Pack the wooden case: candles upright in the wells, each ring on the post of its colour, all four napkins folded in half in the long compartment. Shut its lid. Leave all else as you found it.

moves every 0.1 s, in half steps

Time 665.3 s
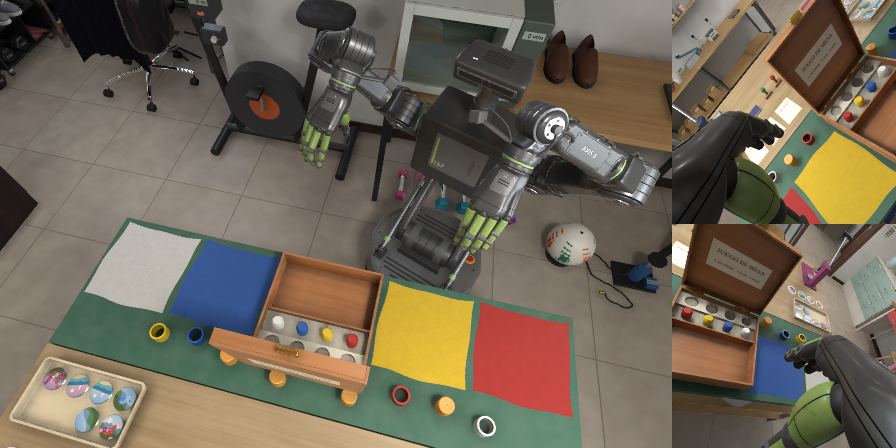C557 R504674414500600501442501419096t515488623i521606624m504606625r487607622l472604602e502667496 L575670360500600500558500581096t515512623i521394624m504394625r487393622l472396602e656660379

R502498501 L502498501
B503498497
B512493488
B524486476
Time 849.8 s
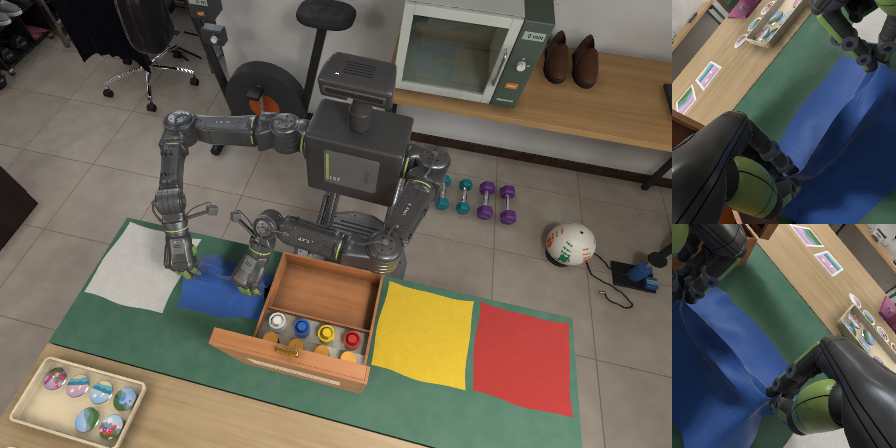C557 R407761377501600501511500401000t516542623i525551626m507549624r490543556l478542551e391718475 L446763367500600499557501582000t516465623i521452625m503455625r487453622l472451610e536718369

R501484503 L503484502502500501500
R502470504 L504470505e496478502
R502458504 L504460505e495460504
R501452505 L505452508e500450504
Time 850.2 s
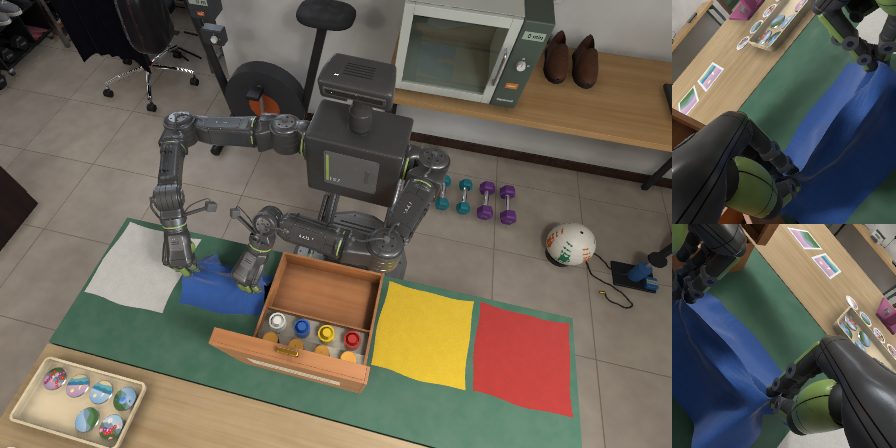C557 R407756377501600501511501401000t516542623i525551626m507549624r490543556l478542551e391718475 L446758368500600500557500582000t516465623i521452625m503455625r487453622l472451610e536714369

R501442505 L505442508e499450506
R503440507 L506438509501500498500e502448508
R506436506 L510436511e503442511
R511434509 L513434513e506436513
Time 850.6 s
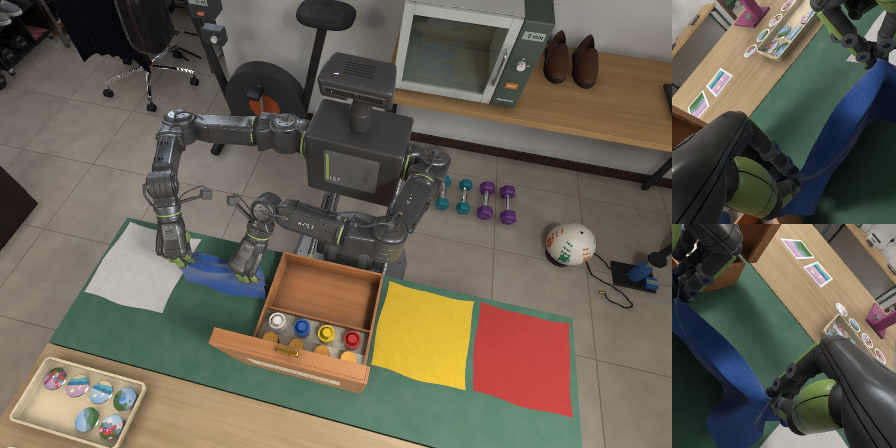C557 R407744378501600500511500401000t516542623i525551626m507549624r490543556l478542551e391715474 L447746370500600500557500582000t516465623i521452625m503455625r487453622l472451610e537702371

R518436513 L519436514e514438511
R521438515 L521436515e515450509
R526440516 L526440516e519446511
R528444515 L530446516e523448512
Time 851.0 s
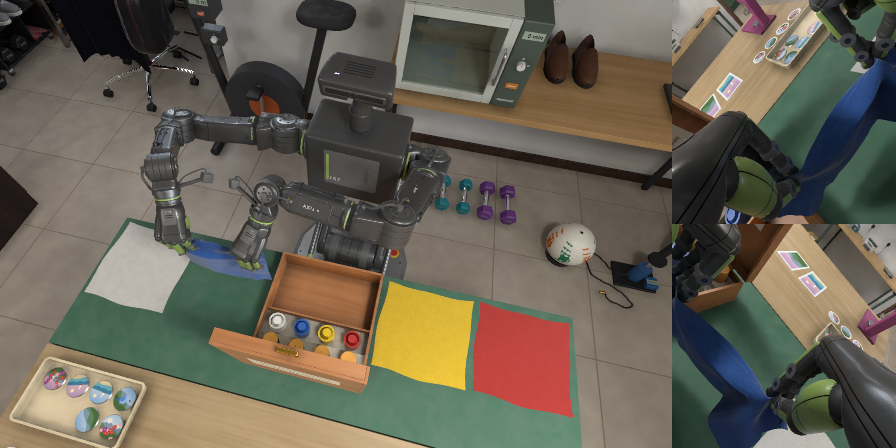C557 R411731381501600500511500401000t516542623i525551626m507549624r490543556l478542551e391712472 L451733373500600500557500582000t516465623i521452625m503455625r487453622l472451610e540690373

R538454514 L538454514e530460504
R548468510 L545466511e538468500
R557482506 L555478505e546474493
R562488505 L562488505e552486487
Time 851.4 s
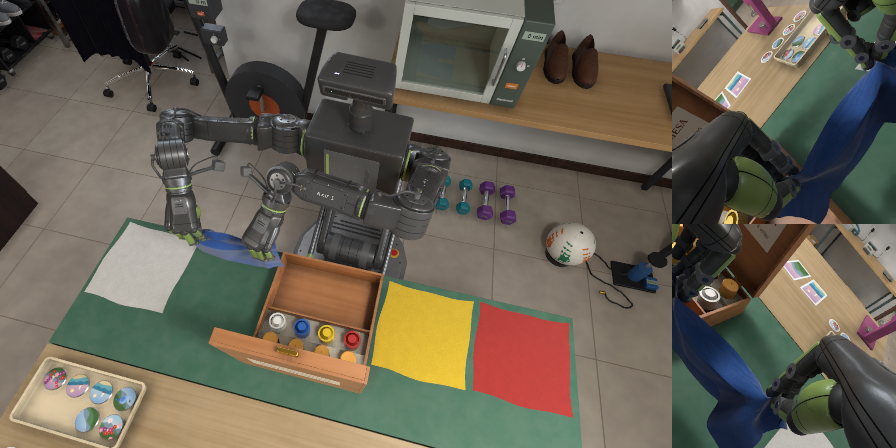C557 R420724383501600500511500401000t516542623i525551626m507549624r490543556l478542551e392710469 L460726375500600500557500582000t516465623i521452625m503455625r487453622l472451610e549682373

R567492506 L567494506e556494485
R567496506 L568496504e558496486
R567496506 L568494504
R567494506 L567496506
